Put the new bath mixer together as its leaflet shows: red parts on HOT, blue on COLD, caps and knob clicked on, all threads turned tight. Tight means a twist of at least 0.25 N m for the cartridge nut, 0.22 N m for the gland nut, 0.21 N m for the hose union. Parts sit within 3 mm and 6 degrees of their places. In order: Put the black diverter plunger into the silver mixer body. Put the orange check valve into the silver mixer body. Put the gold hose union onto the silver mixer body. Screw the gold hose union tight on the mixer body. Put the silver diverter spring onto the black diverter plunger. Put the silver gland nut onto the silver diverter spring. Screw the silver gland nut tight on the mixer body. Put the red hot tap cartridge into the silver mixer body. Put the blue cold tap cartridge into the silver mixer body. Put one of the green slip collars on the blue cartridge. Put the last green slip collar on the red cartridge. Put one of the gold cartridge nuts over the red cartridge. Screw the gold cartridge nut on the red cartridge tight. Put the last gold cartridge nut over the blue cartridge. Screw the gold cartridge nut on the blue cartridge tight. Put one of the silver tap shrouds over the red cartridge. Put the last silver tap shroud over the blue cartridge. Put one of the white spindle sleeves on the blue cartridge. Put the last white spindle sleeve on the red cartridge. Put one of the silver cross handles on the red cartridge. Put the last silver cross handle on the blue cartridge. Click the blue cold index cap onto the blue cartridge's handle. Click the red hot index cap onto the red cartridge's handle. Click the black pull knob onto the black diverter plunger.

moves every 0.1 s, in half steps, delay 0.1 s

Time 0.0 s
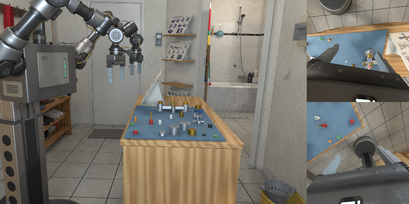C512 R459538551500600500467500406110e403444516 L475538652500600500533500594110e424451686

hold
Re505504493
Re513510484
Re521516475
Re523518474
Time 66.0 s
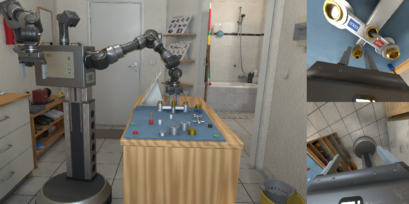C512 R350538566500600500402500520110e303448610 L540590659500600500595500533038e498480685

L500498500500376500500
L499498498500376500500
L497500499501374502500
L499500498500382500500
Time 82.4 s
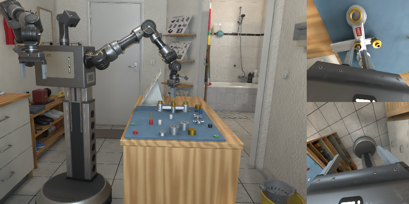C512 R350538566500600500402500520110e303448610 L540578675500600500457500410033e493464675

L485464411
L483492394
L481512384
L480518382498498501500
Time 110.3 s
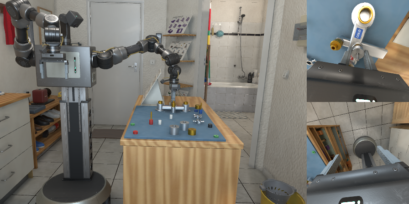C512 R377538567500600500400500496110e321448600 L540587675500600500501500600035e500487711

L500500500500624500500
L499500498500626500500
L499500498500624500500
L499500498498622501500
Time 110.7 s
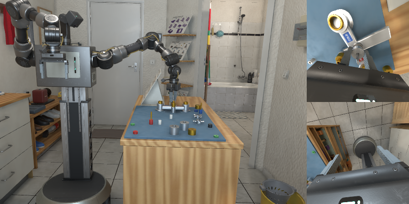C512 R377538567500600500400500496110e321448600 L540587675500600500565500576035e500482708

L498500499498624501500
L498500499498626501500
L498500499500624500500
L498500499500624500500e502482479
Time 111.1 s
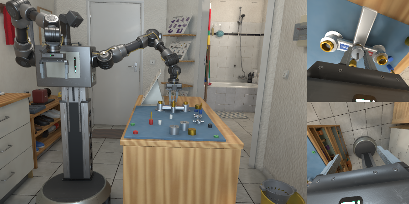C512 R377538567500600500400500496110e321448600 L540587676500600500600500495035e500477703

L498500499500624500500
L497500497498626501500
L496500499500624500500
L495500497500626500500
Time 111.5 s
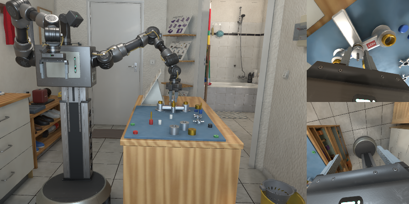C512 R377538567500600500400500496110e321448600 L540587675500600500566500424035e500473699

L496500499500624500500
L496500499499622502500
L496500499499624502500
L496500499501624502500
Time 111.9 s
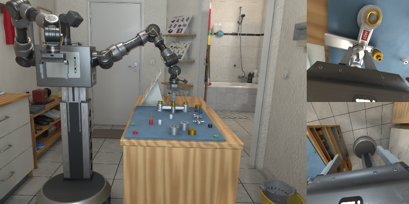C512 R377538567500600500400500497110e321448600 L541587675500600500491500400035e501470693

L496500499500626500500
L496500499498624501500
L496500501498624501500
L496500501500624500500
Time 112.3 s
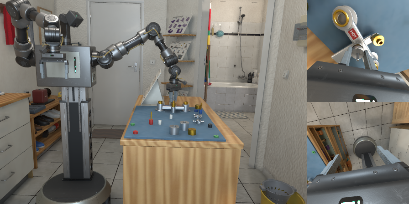C512 R377538567500600500400500496110e321448600 L540587675500600500422500438035e501467686

L496500501501624502500
L496500501501626502500
L496500501500624500500e503496470
L496500501500624500500
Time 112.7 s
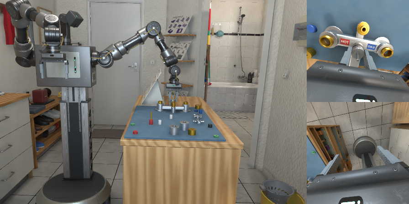C512 R377538567500600500400500496110e321448600 L540587675500600500400500505035e502465680

L498500501500622500500
L499500502500624500500
L498500501500616500500
L498500501500578500500
